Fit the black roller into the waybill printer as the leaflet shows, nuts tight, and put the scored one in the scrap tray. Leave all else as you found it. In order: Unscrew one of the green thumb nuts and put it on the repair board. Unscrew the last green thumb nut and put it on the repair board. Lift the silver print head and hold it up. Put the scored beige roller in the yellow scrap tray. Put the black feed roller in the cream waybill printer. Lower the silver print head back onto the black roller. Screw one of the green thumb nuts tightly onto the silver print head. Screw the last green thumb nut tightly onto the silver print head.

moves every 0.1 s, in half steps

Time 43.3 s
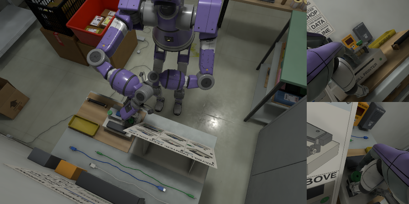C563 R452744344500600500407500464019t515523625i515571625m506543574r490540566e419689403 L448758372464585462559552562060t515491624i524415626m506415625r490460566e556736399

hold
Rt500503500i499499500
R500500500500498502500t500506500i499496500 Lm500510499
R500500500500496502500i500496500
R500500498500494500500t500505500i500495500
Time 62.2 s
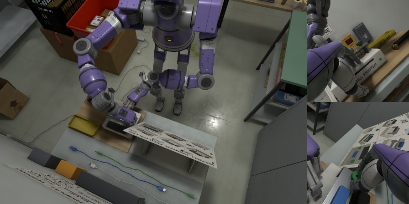C563 R452744345500600500596500474011t516529624i515565626m507544564r490541557e401685417 L448758372464585462559552561060t515491624i524415626m506416626r490460566e556736399

R500502498500396500500
R500502498500394502500
R500500500500396502500m500500499r500501499e600484421
R500498500500418502500
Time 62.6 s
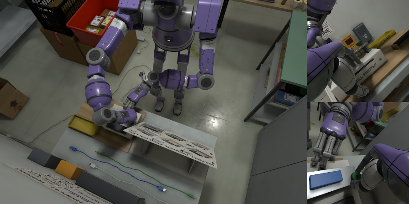C563 R453744345501600500588499547012t516528625i515564626m507545563r490542556e420686402 L448758372464585462559552561060t515491624i524415626m506416625r490460566e556736399

R500496498500448502500 Lm501509499
R498496499499472502500
hold
hold
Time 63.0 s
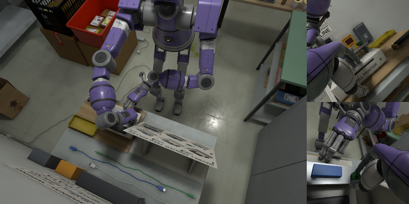C563 R452743345501600500579500562012t516528625i515564626m507545562r490543556e428685397 L448758372464585462559552562060t515491624i524415626m507416625r490460566e556736399

R500498498500502502500t499510497i501492497
R500500498500506502500t500504499i501497499
R498502499500516502500t500499500i500501500
R498502499500530500500
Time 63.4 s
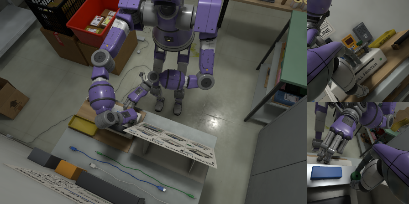C563 R452744344500600500584500555014t516527625i516566626m507545562r490543556e426685398 L448758372464585462559552562060t515491624i524415626m507416625r490460566e556736399

R500502498500554500500t500498500i500501500e439500537 Lm499509500
R498502499500578500500t501497500i500502500
R498502500500590500500t500495500i500505500m500500501r500500501
R498502500500592498500t500497500m500499506r500499505e420496570
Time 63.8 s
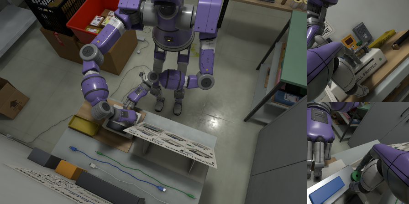C563 R452744344499600500600501501019t516523625i515569626m507545563r490543556e411686408 L448758372464585463559552562060t515491624i524415626m506415625r490460566e556736399

R500500500500592498500t499499500m500500507r500497506
R498500500498592499500m500500507r500497507
R498502500498586499500m500500506r500499505e456472547
R500502500500580498500i500499500m500499505r500500504
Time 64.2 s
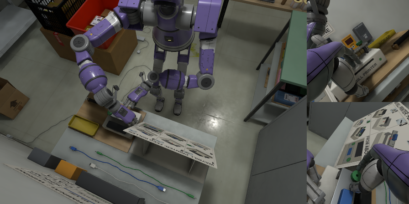C563 R452744344499600500580501440020t515523625i515571626m507544572r490540564e399682420 L448758372464585462559552561060t515491624i524415626m506415625r490460566e556736399

R500500500500576498500
R500500500500570500500e489490515
R500500500500564500500r500500501e493514512 Lm500510500
R501502498500542498500
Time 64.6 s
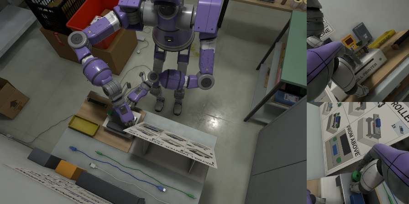C563 R452744345499600501543501410019t515523625i515570626m507543574r490540566e396679423 L448758372464585462559552561060t515491624i524415626m506415625r490460566e556736399

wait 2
Lm500510499
Rt500503500i500496500
Rt500506500i500494500
R498500500500498500500i500494500
